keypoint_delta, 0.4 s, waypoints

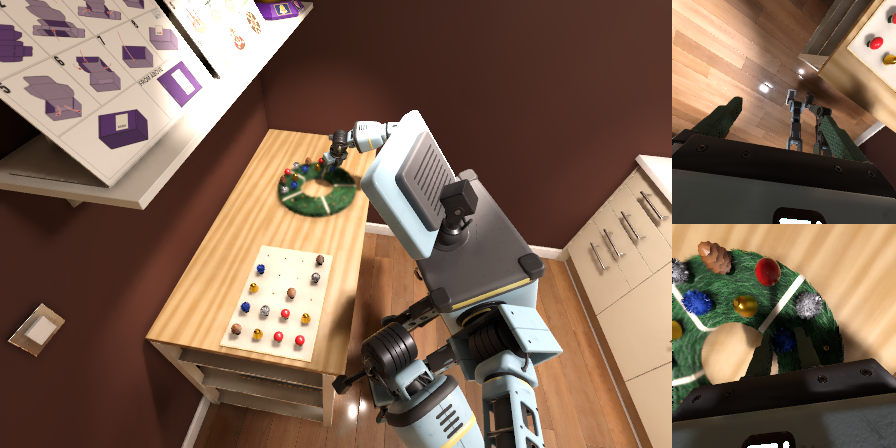R 1 949 1252, -19 94 30, 84 -1 55, 31. L 102 733 201, -1 100 0, -18 0 98, 110. Base. Camera 1837, 2 73 68, 100 -3 0

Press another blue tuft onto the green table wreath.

R498518503525500514475500482 L499500500501501501501501501 B500500500
